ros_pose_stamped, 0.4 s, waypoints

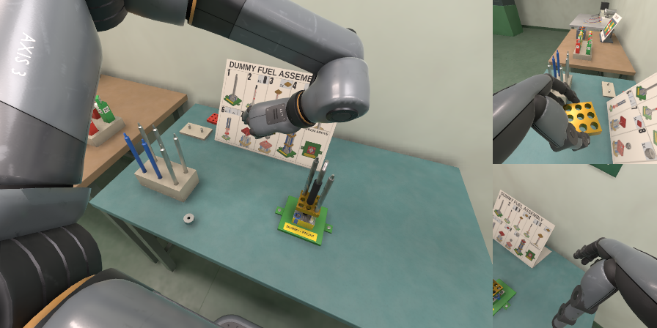R 503 -258 430, -5 26 -97, 99 17 0, 96, tips 17 -13 122, 29 106 123, 6 107 125, -18 107 121. L 526 148 252, 58 21 -79, 42 -90 7, 34, tips 16 -12 123, 27 -80 125, 6 -45 64, -14 -42 57. Base. Head 22 47. Camera 124 30 563, 63 26 -74, 38 -93 0
right_pose: {position: {x: 0.5027, y: -0.2576, z: 0.4300}, orientation: {x: -0.640, y: -0.757, z: -0.084, w: 0.101}}
right_gripper: {position: 0.0960}
right_thumb: {thumb_x: 0.0169, thumb_y: -0.0127, thumb_z: 0.1219}
right_index: {index_x: 0.0291, index_y: 0.1060, index_z: 0.1235}
right_middle: {middle_x: 0.0056, middle_y: 0.1070, middle_z: 0.1246}
right_ring: {ring_x: -0.0180, ring_y: 0.1068, ring_z: 0.1211}
left_pose: {position: {x: 0.5257, y: 0.1482, z: 0.2517}, orientation: {x: -0.921, y: -0.215, z: -0.323, w: 0.038}}
left_gripper: {position: 0.0340}
left_thumb: {thumb_x: 0.0163, thumb_y: -0.0118, thumb_z: 0.1235}
left_index: {index_x: 0.0265, index_y: -0.0799, index_z: 0.1251}
left_middle: {middle_x: 0.0056, middle_y: -0.0447, middle_z: 0.0638}
left_ring: {ring_x: -0.0135, ring_y: -0.0423, ring_z: 0.0566}
base: {forward: 0.0000, left: 0.0000, turn_left: 0.000}
head: {pan: 0.387, tilt: 0.828}

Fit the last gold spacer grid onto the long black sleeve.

right_pose: {position: {x: 0.5025, y: -0.2578, z: 0.4301}, orientation: {x: -0.640, y: -0.757, z: -0.084, w: 0.101}}
right_thumb: {thumb_x: 0.0168, thumb_y: -0.0127, thumb_z: 0.1219}
left_pose: {position: {x: 0.4954, y: 0.0403, z: 0.2986}, orientation: {x: -0.939, y: -0.114, z: -0.324, w: 0.005}}
left_gripper: {position: 0.0187}
left_thumb: {thumb_x: 0.0188, thumb_y: -0.0277, thumb_z: 0.1217}
left_index: {index_x: 0.0256, index_y: -0.0632, index_z: 0.1227}
left_ring: {ring_x: -0.0134, ring_y: -0.0423, ring_z: 0.0565}
head: {pan: 0.385, tilt: 0.828}
